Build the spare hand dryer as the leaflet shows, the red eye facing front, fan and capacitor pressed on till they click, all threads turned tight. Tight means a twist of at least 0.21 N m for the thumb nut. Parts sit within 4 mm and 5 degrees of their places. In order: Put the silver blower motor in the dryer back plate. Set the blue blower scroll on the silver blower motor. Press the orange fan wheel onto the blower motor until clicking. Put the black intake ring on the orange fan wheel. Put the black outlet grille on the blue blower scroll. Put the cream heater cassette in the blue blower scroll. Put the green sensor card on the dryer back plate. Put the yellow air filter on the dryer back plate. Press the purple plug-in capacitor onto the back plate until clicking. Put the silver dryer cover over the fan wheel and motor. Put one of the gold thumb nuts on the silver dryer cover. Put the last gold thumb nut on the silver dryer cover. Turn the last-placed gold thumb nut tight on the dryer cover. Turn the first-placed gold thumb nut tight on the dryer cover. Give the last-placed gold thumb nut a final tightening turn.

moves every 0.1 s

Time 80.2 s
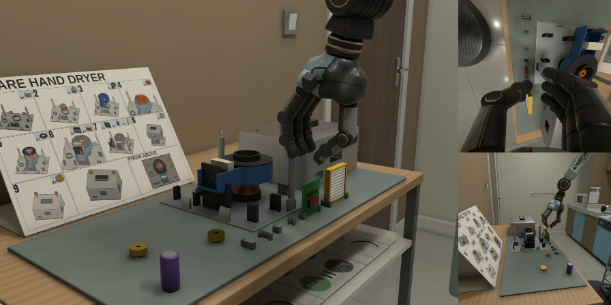C513 R539548460480597517427474563017t500484676i530524678m500524678r470524678e595387395

R500509500
R500517500i500496500m500496500
R500523499
R500525499
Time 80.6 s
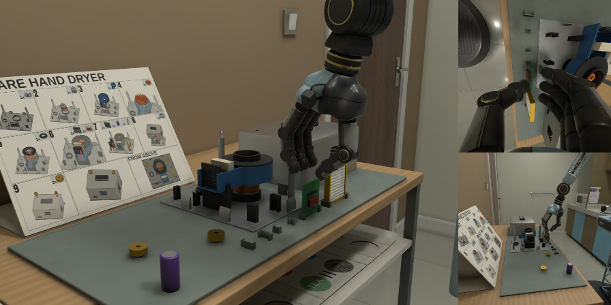C513 R539556459480597516427474563018t500479676i530520678m500520678r470520678e593389401

R500523499500499500500
R500517500
R500510500
R500504500
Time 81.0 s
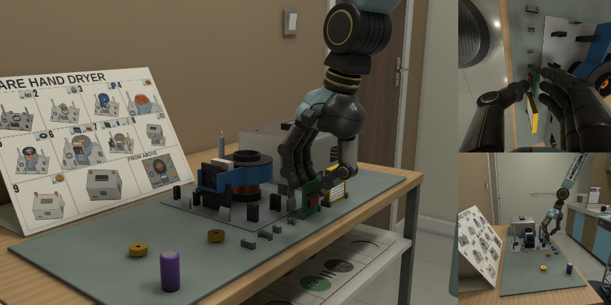C513 R539562459480597516426475563018t500478676i530520678m500520678r470520678e589392408

hold
hold
Rt500501500i500499500m500498500r500499500
Rt500504500i500495500m500495500r500495500
Rm500495500
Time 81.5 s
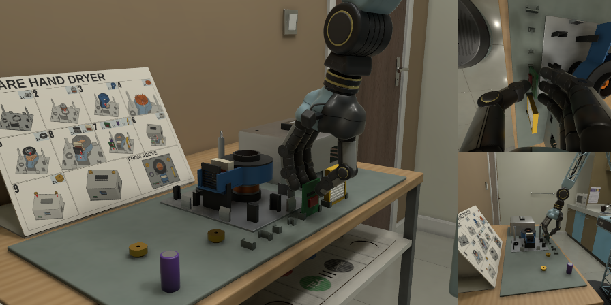C513 R539562459480597516426474563015t500479676i530518678m500518678r470518678e589392408

Rt500504500i500495500m500494500r500495500
Rt500504500i500495500m500494500r500495500
Rt500504500i500495500m500494500r500495500
Rt500504500i500495500m500494500r500495500
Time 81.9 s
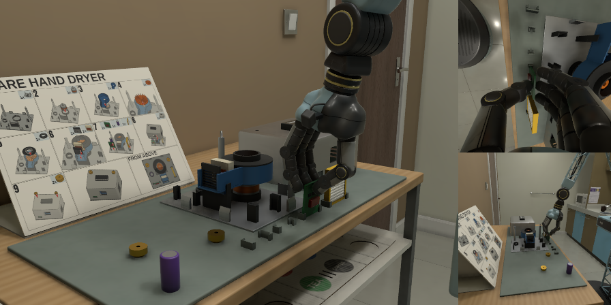C513 R539562459480597516426474563003t500485676i530511678m500510679r470511678e589392408

Rt500504500i500495500r500495500
Rt500506498i500497499m500496498r500497499
Rt500520490i500491495m500489494r500491495
Rt500532480i500484491m500481490r500484491
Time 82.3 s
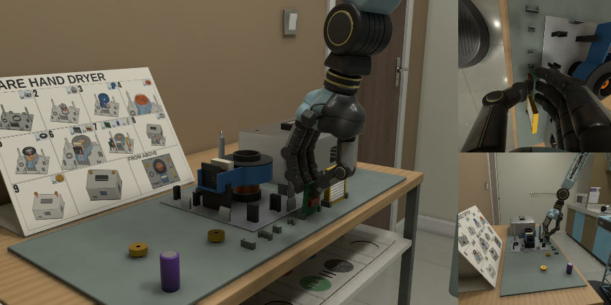C513 R539562459480597516426474563000t500487675i530508677m500508678r470508677e589392408

Rt500535477i500482491m500479489r500482491
hold
R502498498t500534479m500479490
R504494496
